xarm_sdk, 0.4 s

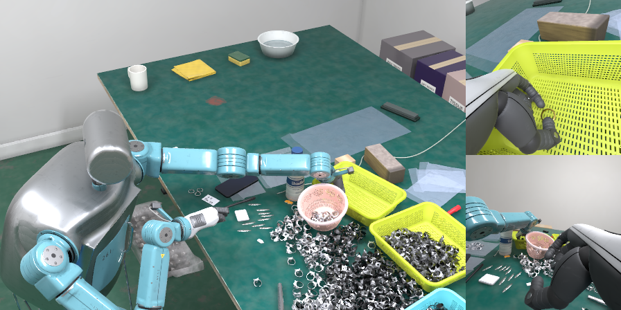R 459 123 162, 0 71 -71, 82 40 40, 21, tips 17 22 107, 17 72 108, 6 43 74. L 767 543 8, 43 -3 -90, 23 -96 15, 12, tips 18 -28 107, 18 -64 109, 6 -45 64. Camera 980 -1091 1311, -29 77 -57, 94 34 -1
right.set_servo_cartesian([458.9, 123.4, 162.2, 150.5, -35.7, 134.5])
right.set_gripper_position(184)
right.move_thumb(17.1, 21.9, 106.7)
right.move_index(16.6, 72.2, 107.6)
right.move_middle(6.3, 43.3, 74.0)
left.set_servo_cartesian([766.6, 543.4, 8.0, 170.8, -24.1, 17.2])
left.set_gripper_position(102)
left.move_thumb(18.1, -27.7, 107.2)
left.move_index(18.0, -63.7, 108.5)
left.move_middle(6.3, -44.8, 64.4)

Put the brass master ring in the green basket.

right.move_thumb(17.0, 21.6, 107.4)
right.move_index(16.3, 72.2, 107.5)
right.move_middle(6.3, 43.3, 74.2)
left.set_servo_cartesian([766.5, 543.5, 7.8, 170.8, -24.0, 17.2])
left.set_gripper_position(184)
left.move_thumb(16.4, -22.5, 106.1)
left.move_index(17.0, -71.7, 107.5)
left.move_middle(6.3, -44.0, 72.9)
